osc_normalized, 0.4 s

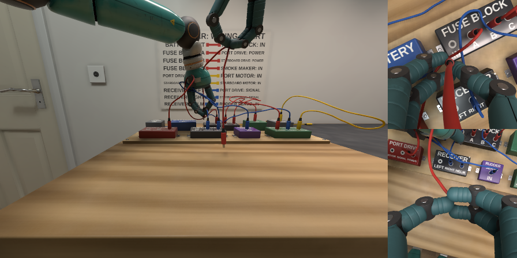R 508 -77 235, 41 14 -90, 28 -96 -2, 0, tips 0 -7 129, 12 3 130, -12 3 131. L 663 -36 85, 31 -23 -92, -49 -87 5, 0, tips 0 6 145, 12 -13 147, -12 -3 144. Base. Head 0 13. Camera 190 0 124, 98 0 -22, 0 -100 0

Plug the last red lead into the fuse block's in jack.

[0.000, 0.000, 0.000, 0.000, 0.000, 0.000, 1.00, 0.000, 0.000, 0.000, 0.000, 0.000, 0.000, 0.000, 0.000, 0.000, 0.000, 0.000, 0.000, 0.000, 0.000, 0.000, 1.00, 0.000, 0.000, 0.000, 0.000, 0.000, 0.000, 0.000, 0.000, 0.000, 0.000, 0.000, 0.000, 0.000, 0.000]
